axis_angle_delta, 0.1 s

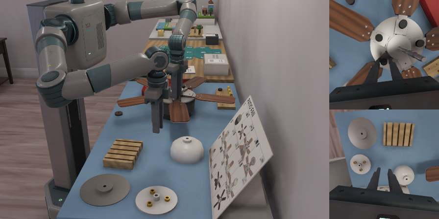R 604 -401 197, 0 0 -100, -4 100 0, 28. L 531 46 139, 0 0 -100, 27 96 0, 33. Base. Camera 994 -1384 771, -31 85 -43, 94 34 -1

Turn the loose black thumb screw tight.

right position: 0.0 0.0 0.0; rotation: 0.20 -0.98 -0.02 0.1
left position: 0.0 0.0 0.0; rotation: 0.00 0.00 1.00 38.0
base: 0.0 0.0 0.0
